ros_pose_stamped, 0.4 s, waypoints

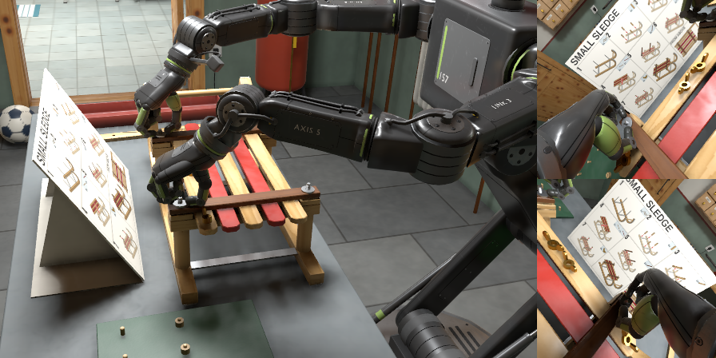R 694 -138 151, 0 -1 -100, 93 36 -1, 9, tips 19 29 107, 19 62 107, 7 45 63, -10 43 56, -22 42 51. L 692 145 151, 0 -1 -100, -94 34 0, 9, tips 17 -30 107, 18 -63 108, 7 -45 63, -10 -42 56, -22 -42 51. Base. Camera 796 1017 703, -25 -83 -49, -96 27 4
right_pose: {position: {x: 0.6939, y: -0.1380, z: 0.1514}, orientation: {x: 0.566, y: 0.824, z: -0.005, w: 0.001}}
right_gripper: {position: 0.0092}
right_thumb: {thumb_x: 0.0189, thumb_y: 0.0293, thumb_z: 0.1074}
right_index: {index_x: 0.0186, index_y: 0.0618, index_z: 0.1074}
right_middle: {middle_x: 0.0067, middle_y: 0.0450, middle_z: 0.0630}
right_ring: {ring_x: -0.0103, ring_y: 0.0433, ring_z: 0.0557}
right_little: {little_x: -0.0220, little_y: 0.0417, little_z: 0.0511}
left_pose: {position: {x: 0.6915, y: 0.1451, z: 0.1514}, orientation: {x: 0.574, y: -0.819, z: 0.004, w: 0.002}}
left_gripper: {position: 0.0089}
left_thumb: {thumb_x: 0.0174, thumb_y: -0.0301, thumb_z: 0.1067}
left_index: {index_x: 0.0178, index_y: -0.0629, index_z: 0.1079}
left_middle: {middle_x: 0.0065, middle_y: -0.0450, middle_z: 0.0631}
left_ring: {ring_x: -0.0100, ring_y: -0.0421, ring_z: 0.0560}
left_little: {little_x: -0.0218, little_y: -0.0423, little_z: 0.0508}
base: {forward: 0.0000, left: 0.0000, turn_left: 0.000}

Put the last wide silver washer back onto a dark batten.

right_pose: {position: {x: 0.6940, y: -0.1381, z: 0.1509}, orientation: {x: 0.570, y: 0.821, z: -0.005, w: 0.003}}
right_gripper: {position: 0.0178}
right_thumb: {thumb_x: 0.0175, thumb_y: 0.0228, thumb_z: 0.1074}
right_index: {index_x: 0.0176, index_y: 0.0690, index_z: 0.1076}
right_middle: {middle_x: 0.0066, middle_y: 0.0440, middle_z: 0.0660}
right_ring: {ring_x: -0.0103, ring_y: 0.0423, ring_z: 0.0577}
right_little: {little_x: -0.0220, little_y: 0.0408, little_z: 0.0521}
left_pose: {position: {x: 0.6911, y: 0.1444, z: 0.1517}, orientation: {x: 0.576, y: -0.817, z: -0.002, w: 0.003}}
left_gripper: {position: 0.0167}
left_thumb: {thumb_x: 0.0171, thumb_y: -0.0245, thumb_z: 0.1078}
left_index: {index_x: 0.0168, index_y: -0.0690, index_z: 0.1080}
left_middle: {middle_x: 0.0065, middle_y: -0.0440, middle_z: 0.0661}
left_ring: {ring_x: -0.0100, ring_y: -0.0411, ring_z: 0.0580}
left_little: {little_x: -0.0209, little_y: -0.0413, little_z: 0.0515}
base: {forward: 0.0005, left: -0.0002, turn_left: 0.000}
